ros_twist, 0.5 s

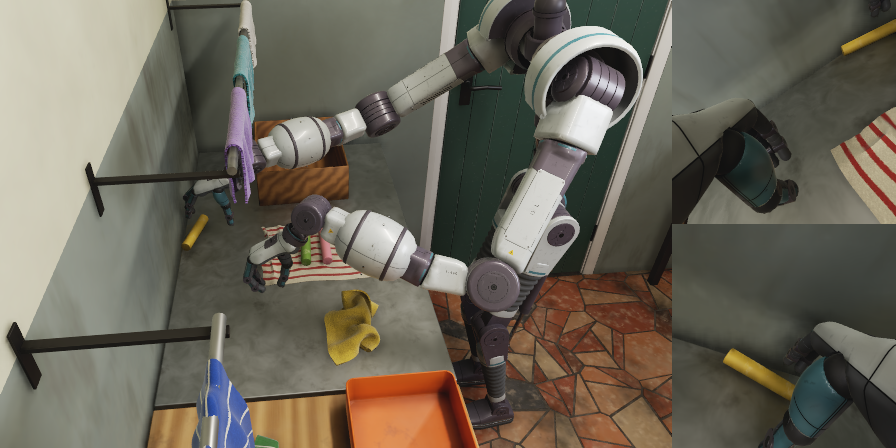R 920 -116 862, 10 -3 -99, 95 -29 10, 110, tips 21 -7 153, 30 124 155, 5 123 155. L 735 218 877, -1 0 -100, -100 -1 1, 29, tips 21 -33 153, 30 -83 154, 6 -83 154. Base. Camera 666 1351 1913, -7 -79 -60, -100 10 -1

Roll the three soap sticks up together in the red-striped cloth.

right_twist: {linear: {x: 0.002, y: 0.001, z: -0.020}, angular: {x: 0.00, y: 0.00, z: 0.00}}
right_gripper: {position: 0.110}
right_thumb: {thumb_x: 0.000, thumb_y: 0.000, thumb_z: 0.000}
right_index: {index_x: 0.000, index_y: 0.000, index_z: 0.000}
right_middle: {middle_x: 0.000, middle_y: 0.000, middle_z: 0.000}
left_twist: {linear: {x: 0.000, y: 0.000, z: 0.000}, angular: {x: 0.00, y: 0.00, z: 0.00}}
left_gripper: {position: 0.030}
left_thumb: {thumb_x: 0.000, thumb_y: 0.000, thumb_z: 0.000}
left_index: {index_x: 0.000, index_y: 0.000, index_z: 0.000}
left_middle: {middle_x: 0.000, middle_y: 0.000, middle_z: 0.000}
cmd_vel: {linear: {x: 0.000, y: 0.000}, angular: {z: 0.000}}
